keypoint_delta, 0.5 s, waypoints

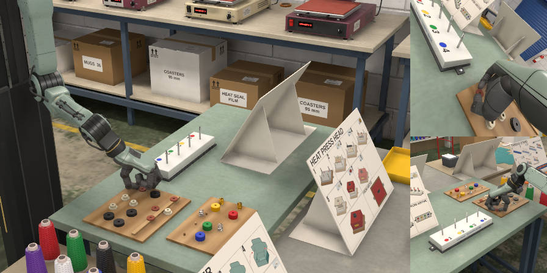R -214 980 1644, 0 100 0, 100 0 1, 6, tips 22 37 129, 24 73 131, 8 52 83, -13 49 74. Base. Camera 988, -1 43 90, 100 2 0

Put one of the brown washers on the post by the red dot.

R515446525506501500493501500t500503499i500497499m500501497r500501498 B500500500
